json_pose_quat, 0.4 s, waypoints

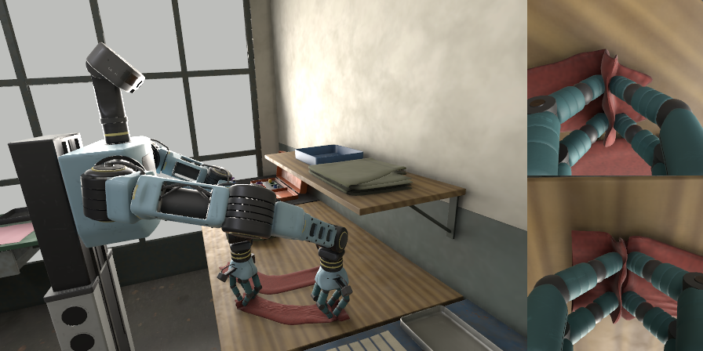R 553 -221 14, -1 0 -100, -100 0 1, 1, tips 19 -1 128, 19 16 129, -19 12 129, -19 -4 127. L 334 -86 17, 0 0 -100, -55 84 0, 0, tips 18 2 131, 19 -14 132, -19 -12 132, -19 5 132. Base. Camera 231 -821 589, 24 94 -25, 96 -27 -8
{"right": {"position": [0.553, -0.221, 0.014], "rotation": [0.003, 0.707, -0.707, -0.003], "gripper": 0.001, "thumb": [0.019, -0.001, 0.128], "index": [0.019, 0.016, 0.129], "middle": [-0.019, 0.012, 0.129], "ring": [-0.019, -0.004, 0.127]}, "left": {"position": [0.334, -0.086, 0.017], "rotation": [0.002, -0.286, 0.958, -0.001], "gripper": 0.000, "thumb": [0.018, 0.002, 0.131], "index": [0.019, -0.014, 0.132], "middle": [-0.019, -0.012, 0.132], "ring": [-0.019, 0.005, 0.132]}, "base": [0.000, 0.000, 0.000]}

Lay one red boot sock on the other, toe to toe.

{"right": {"position": [0.539, -0.215, 0.064], "rotation": [-0.014, 0.707, -0.707, 0.017], "gripper": 0.000, "thumb": [0.019, 0.015, 0.118], "index": [0.019, -0.012, 0.114], "middle": [-0.019, -0.013, 0.115], "ring": [-0.019, 0.017, 0.114]}, "left": {"position": [0.343, -0.090, 0.066], "rotation": [-0.002, -0.282, 0.959, -0.002], "thumb": [0.018, -0.020, 0.117], "index": [0.019, 0.023, 0.110], "middle": [-0.019, 0.024, 0.109], "ring": [-0.019, -0.027, 0.108]}}
